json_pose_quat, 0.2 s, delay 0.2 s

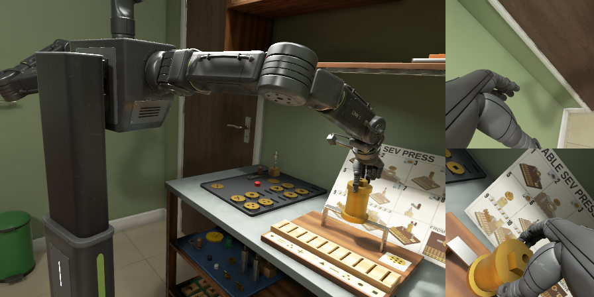R 389 -605 1024, -2 -1 -100, 100 -6 -2, 58, tips 13 4 104, 20 75 105, 5 75 105, -8 33 50, -18 33 45. L 293 609 1241, 31 14 -94, -85 -40 -34, 81, tips 13 10 103, 18 -89 104, 3 -90 105, -11 -90 102, -24 -88 86. Base. Camera -476 -766 1304, 78 58 -24, 61 -79 6
{"right": {"position": [0.389, -0.605, 1.024], "rotation": [0.006, -0.729, -0.684, 0.011], "gripper": 0.058, "thumb": [0.013, 0.004, 0.104], "index": [0.020, 0.075, 0.105], "middle": [0.005, 0.075, 0.105], "ring": [-0.008, 0.033, 0.050], "little": [-0.018, 0.033, 0.045]}, "left": {"position": [0.293, 0.609, 1.241], "rotation": [0.145, -0.831, 0.530, -0.093], "gripper": 0.081, "thumb": [0.013, 0.010, 0.103], "index": [0.018, -0.089, 0.104], "middle": [0.003, -0.090, 0.105], "ring": [-0.011, -0.090, 0.102], "little": [-0.024, -0.088, 0.086]}, "base": [0.000, 0.000, 0.000]}

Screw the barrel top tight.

{"right": {"position": [0.390, -0.605, 1.025], "rotation": [0.001, -0.945, -0.327, 0.005], "gripper": 0.044, "thumb": [0.013, 0.019, 0.104], "index": [0.019, 0.066, 0.105], "middle": [0.005, 0.067, 0.104], "ring": [-0.008, 0.034, 0.047], "little": [-0.018, 0.034, 0.044]}, "left": {"position": [0.293, 0.608, 1.241]}, "base": [0.000, 0.000, -0.001]}
